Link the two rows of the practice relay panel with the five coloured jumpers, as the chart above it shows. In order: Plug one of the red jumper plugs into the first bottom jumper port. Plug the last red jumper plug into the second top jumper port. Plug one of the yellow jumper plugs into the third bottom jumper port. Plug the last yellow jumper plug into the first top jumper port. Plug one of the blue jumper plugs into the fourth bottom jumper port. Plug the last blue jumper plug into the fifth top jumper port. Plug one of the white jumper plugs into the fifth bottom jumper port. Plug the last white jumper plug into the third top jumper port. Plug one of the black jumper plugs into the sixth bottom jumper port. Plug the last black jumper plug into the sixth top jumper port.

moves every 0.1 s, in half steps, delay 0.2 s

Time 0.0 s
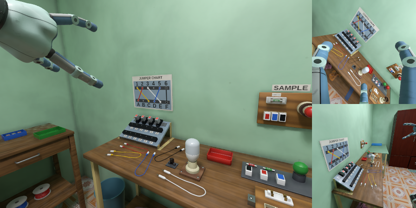C511 R457486335526529592596482479142t500418647i571541647m429541647e364428267

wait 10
B503500499
B512502496
B524504492
B536505489
B546506486
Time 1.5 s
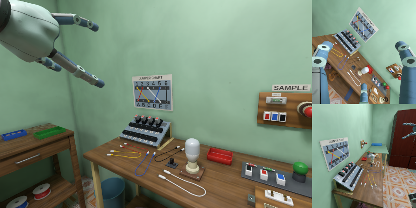C511 R459486338527528592596482477142t500418647i571541647m429541647e366429272

B553507483
B559507481
B563508480
B564508480
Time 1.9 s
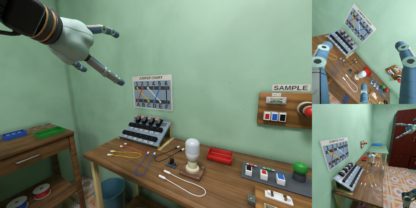C511 R470486357532529590594482473142t500418647i571541647m429541647e373428295

B563508480
B559507481
B553506483
B545506485
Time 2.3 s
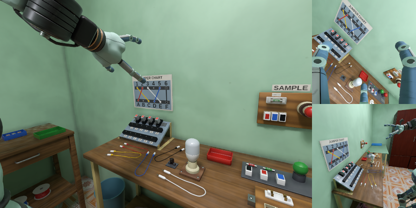C511 R483486379537529588593482467142t500418647i571541647m429541647e383428323

B536505488
B524503492
B512502496
hold
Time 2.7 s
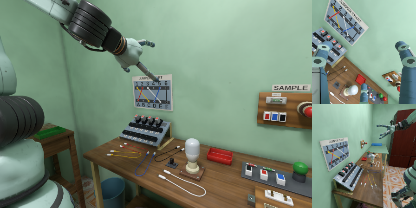C511 R492486392540529587591482464142t500418647i571541647m429541647e390428339

hold
hold
hold
hold
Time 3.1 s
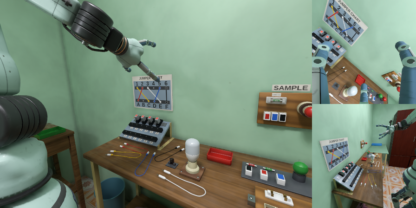C511 R492486391541529587591482463142t500418647i571541647m429541647e390429339

hold
hold
hold
R500510500e500508500
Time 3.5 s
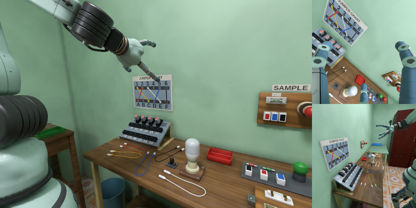C511 R492486391541529587591482463142t500418647i571541647m429541647e390428339

R500526500e498524501
R499538498e498542501
R498544497500500500500e498548501
R499550498e501546502
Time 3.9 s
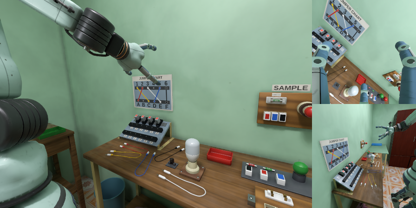C511 R493492392541529587591482463142t500418647i571541647m429541647e390433340

R501546502e503542500
R502540503e501540502
R501536502e498540501
R500536500e498540501
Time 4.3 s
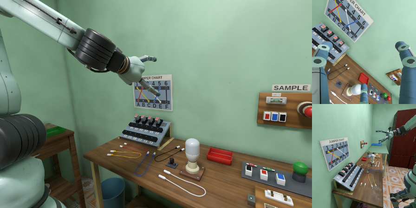C511 R493502392541529587591482463142t500418647i571541647m429541647e390443340

R500538500e500540503
R500542500e502540503
R500540500e501540504
R500532500e496540505
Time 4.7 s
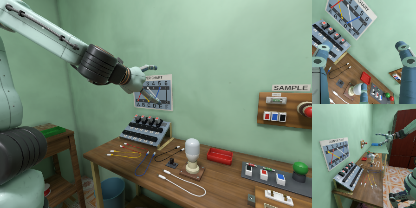C511 R493511392541529587591482463142t500418647i571541647m429541647e390452340

R500518500e494532505
hold
hold
hold
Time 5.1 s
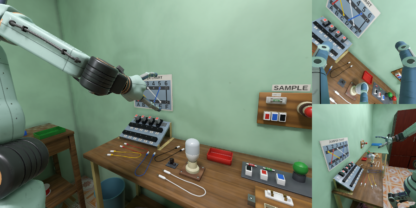C511 R492515391541529587591482463142t500418647i571541647m429541647e389458341

hold
hold
R493510513499498508500t500512500i490494500m510494500
R485524527496498518500
R476536541493496528500t500511500i490495500m509495500
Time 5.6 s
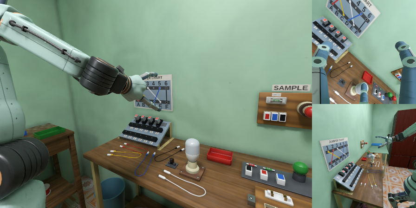C511 R492516393539531587592484464142t500420647i569540647m431540647e390458340

R470546553491496534500t500507499i491495499m509495499
R468550557488496540500t500506500i491495500m509495500
R467552558487496545500t500505500i491494500m509495500
R467552558487496545500t500506500i490494500m510494500
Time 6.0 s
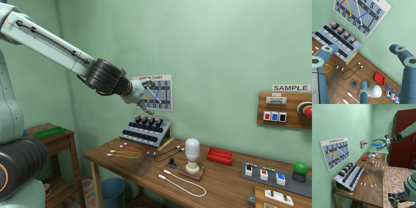C511 R487524402530542586594501466117t500433647i557533647m443533647e393456335

R469552559487496545500t500507500i490494500m510494500
R468552560487496545500t500508500i490495500m510494500
R469552559486498544500t500508500i490494498m510494499
R468552557486498541500t500508500i490494495m510494495
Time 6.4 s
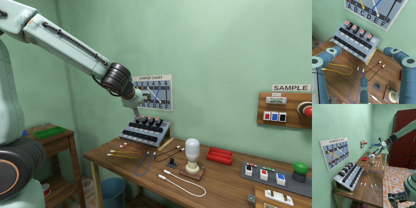C511 R479536415510558581590530467094t500440647i546526647m454526647e406455336

R470550556485498537500t500508500i490494491m510494491
R474540545488500530500t500508500i488493488m512493487
R482528532491500522500t500511495i490494490m510494490
R489514516t500512492i491495494m510495494
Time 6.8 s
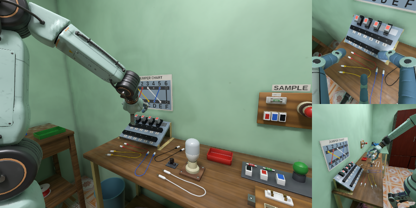C511 R471547427490567573578551464068t500450647i533519640m467519641e418457342

R498504504500500503500t500512489i492495498m509495498
Rt500513490i489494500m511494500
R500500500t500510493i495498500m505497500
Rt500508497i495497500m505497500
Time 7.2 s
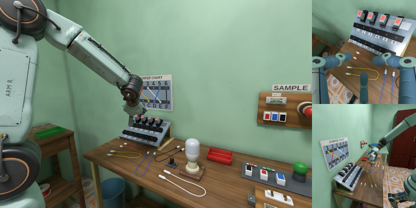C511 R469550430485568572574556462041t500465638i522513633m479512633e421457344

Rt500505499i497498500 E495510
Rt500504500 E483533
Rt500504500 E469559
Rt500507500 E462573
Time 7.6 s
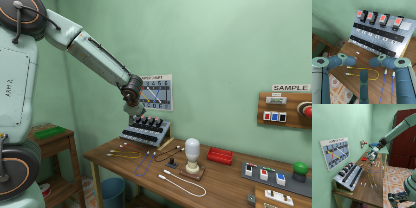C511 R469550430485568572574556462025t500475633i516509633m484509633e421457344

E466565
Rt500501499i499500499m501499499
Rt500501499i497498498m503498498
hold
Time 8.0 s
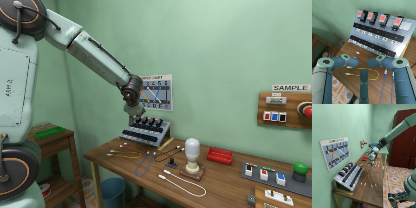C511 R469550430485568572574556462019t500481633i515508633m485509633e421457344

hold
hold
hold
hold
R496506507497492492500t500501500i503502501m498502501
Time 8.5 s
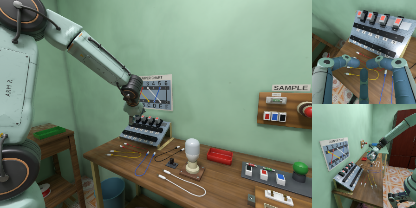C511 R469550430485568572574556462015t500482632i512507631m488507631e421457344

R489514517494484483500
R484526526488478475500
R480536533483470468500t500501501
R480542536481462464500m499500501
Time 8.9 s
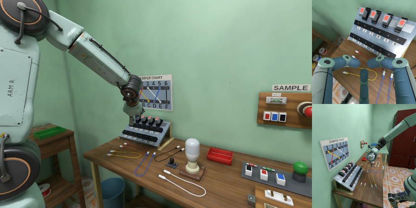C511 R467554433486573566583545468018t500482632i514508632m486509632e422458345

R479542535481458464500
R479544535479456464500
R480544533479456467500
R480544533477454471500
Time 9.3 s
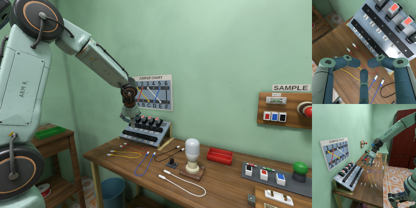C511 R463564440489586550598517492018t500483633i515508632m485509633e426460352

R480546533478452474500
R482546532478450474500
R480548531476450476500
R482548529476450481500
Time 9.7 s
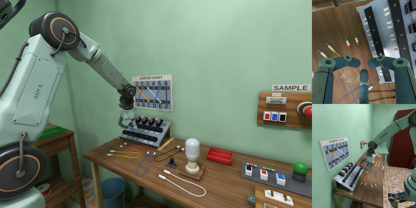C511 R459574447494595531596497528018t500483633i515508632m485509633e430465364

R483550528474448484500
R484552526475450486500
R487550523478456488500
R491542516483466492500
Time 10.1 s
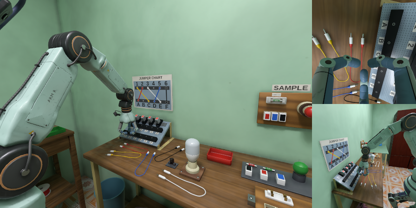C511 R455586453499600509575495566018t500483633i515508632m485509633e432474378

R495532509487474496500
R497516503493486499500
hold
hold
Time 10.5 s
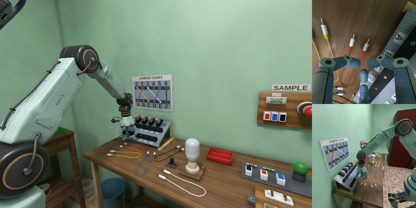C511 R454592454500600500563500578018t500483633i515508632m485509633e432480386

hold
R503518497503494500500
R505534494504488498500
R505540494503488497500
R503538497503488497500
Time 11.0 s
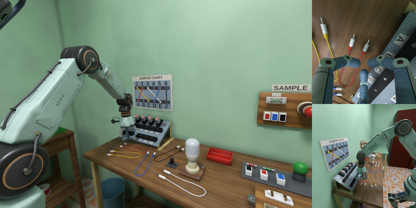C511 R455595454501600501561499580018t500483633i515508632m485509633e433481387

R501532501
R501524501501498499500
R501512499
hold
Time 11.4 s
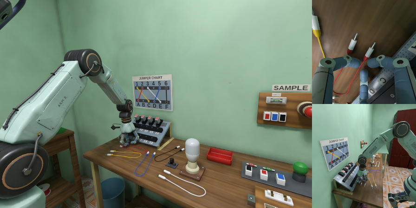C511 R455602454502600503555497583018t500483633i515508632m485509633e434483389

hold
Rt500505500i496498501m504497500
Ri496498500
R500502500t500505500i496498500m505497500
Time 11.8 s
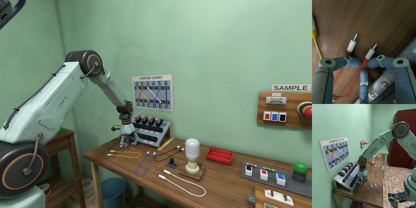C511 R455603453502600503555496584018t500483633i515509632m485509633e434483389

Rt500505500i495497500m505498500
Rt500505500m505498500
Rt500505500i496497500m505497500
Rt500506499i495497499m505497499
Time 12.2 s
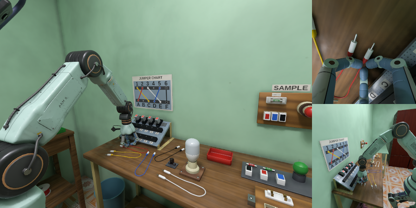C511 R455603453502600503555496583006t500490633i510506633m491505633e434483389

Rt500506499i495496499m505497499
Rt500502498i495496499m506496498
Rt500501498i495495499m502499498
Ri495495499
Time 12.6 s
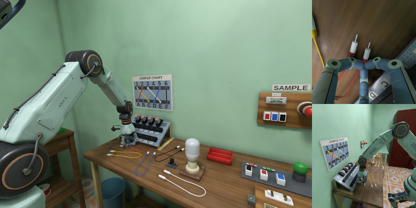C511 R455603453502600503555496583000t500492634i506505634m493504635e434483389

Rt500503498i498498498m503498497
Rt500511492i489493489m513493489
Rt500518486i480488479m522487479
Rt500522480i475484469m527485469
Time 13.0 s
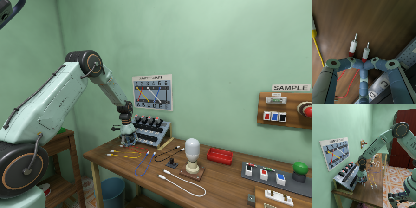C511 R455603453502600503555496583000t500491634i505504634m493504634e434483389

Rt500519484i478486476m524487475
Rt500515488i482488482m519489482
Rt500511492i487491488m515492488
hold
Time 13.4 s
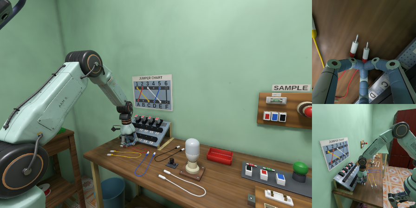C511 R455603453502600503555496583000t500493633i505504633m494503633e434483389

hold
Rt500512491i485490486m516491486
Ri486490487
Rt500511491m515492487
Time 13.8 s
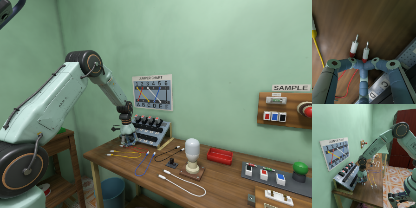C511 R455603453502600503555496583000t500493634i505504633m494503634e434483389

hold
hold
R499494501
R499486501
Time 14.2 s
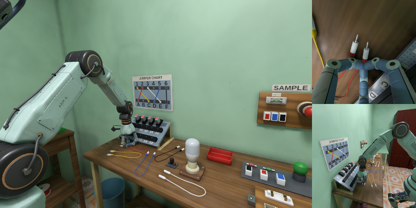C511 R455603453502600503555496583000t500492634i505504633m494503634e434483389

R499478501501504493500
R494470503501510484500
R490464505502516474500
R489458509501522466500
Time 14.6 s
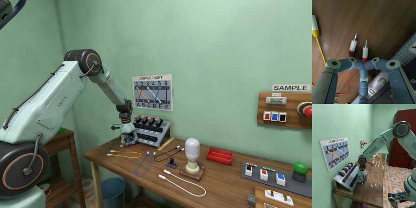C511 R455600454506600503557494582000t500492634i505504633m494503634e431481388

R486454512502524462500
R482452516507526457500t500512491i485490486m516491486
R480454519509526457500
R480456522511524456500t500514489i483489483m518490483
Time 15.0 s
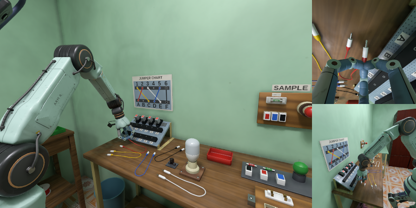C511 R454590456532595502565476572000t500492634i505504633m494503634e423477386

R481460526512522457500t500516487i481487480m521488480
R480462531515522457500t500518485i479486477m523487477
R483476531515520460500t500520483i477485474m525486473
R487492529515518462500t500521480i475484470m526485469
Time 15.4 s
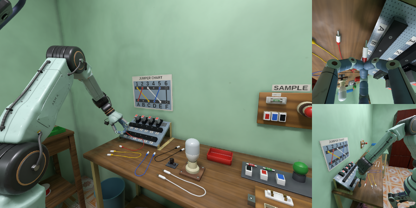C511 R450580461562579501564449557000t500493634i505504633m494503634e415480391

R494506522513514468500
R499512513509508478500t500520482i476485473m525486472
R502510507505504488500t500518484i478486476m523487475
Rt500515488i482488482m519489482
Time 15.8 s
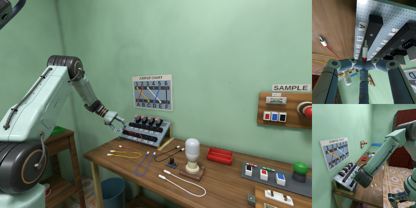C511 R449578467580560500554428544000t500493633i505504633m494503634e409488399

Rt500511492i487491488m515492488
hold
Rm515492487
hold
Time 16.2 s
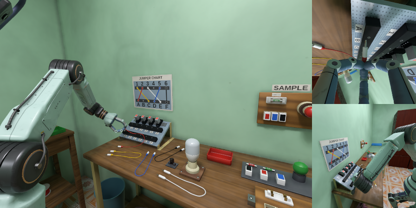C511 R449579467582558500552426542000t500493634i505504634m494503634e409489400

hold
hold
R505502507
R509504511
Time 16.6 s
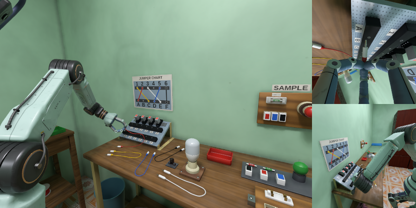C511 R449579467582558500552426542000t500493634i505504634m494503634e409489400

R510504509
R510506504
R508506500
R508506500
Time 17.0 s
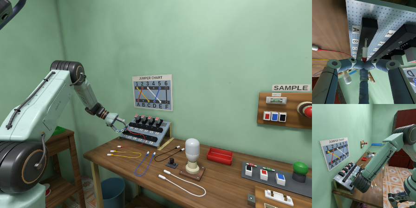C511 R451579469582558500552426542000t500493634i505504634m494503634e410490401

R508506500
R508506500
R504504501
R500504503
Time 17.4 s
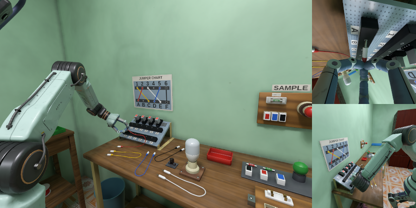C511 R453581469582558500552426542000t500493634i505504634m494503634e411491401

R494500503
R490496502501498501500
R486494503502496504500t500512490i485490486m516491485
R482492505502496507500t500514489i483488483m519490483
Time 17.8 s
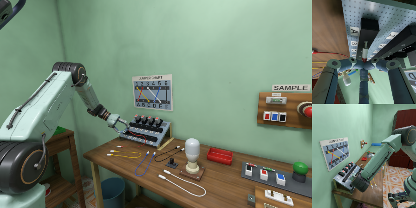C511 R452581469582558500552426542000t500493634i505504634m494503634e410491401

R479494508t500516486i480487479m521488479
R479496511502498504500t500518484i478486476m523487476
R482500511503496506500t500520483i477485474m525486473
R484504512503496506500t500521480i475484470m527485469
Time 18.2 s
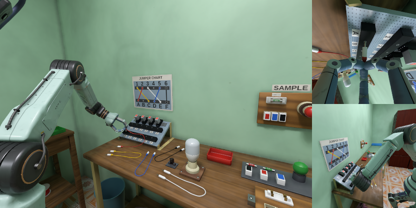C511 R448579470579561503554428543000t500493634i505504633m494503634e409489400

R490504508
hold
hold
Rt500521481
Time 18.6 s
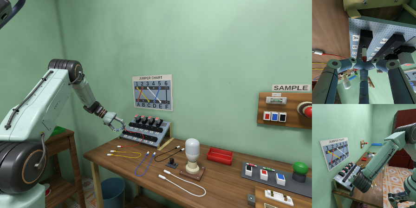C511 R445579472578563505555428543000t500493633i505505633m494503634e409489400

hold
R503508506
R505514507
R506516508
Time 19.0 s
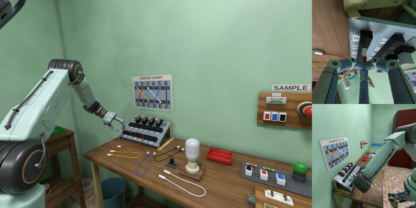C511 R445579472578563505555428543000t500493633i505505633m494503634e409489400

R506518508
R508524510
R510530512
R510528512m526484470
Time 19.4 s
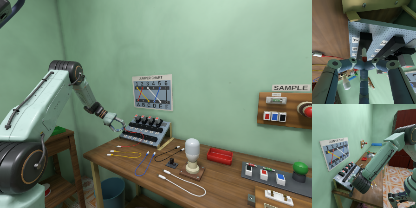C511 R446581473578563505555428543000t500494633i505505633m494504633e409491401

R512534516499500501500i475483471
hold
R511530515i475482473m526484472
R509522511
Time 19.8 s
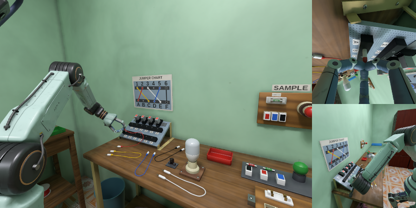C511 R446582473577563506555428542000t500495632i505506632m495504632e409492402

R506512508
R504506504
R501500501
R503496500i475483472
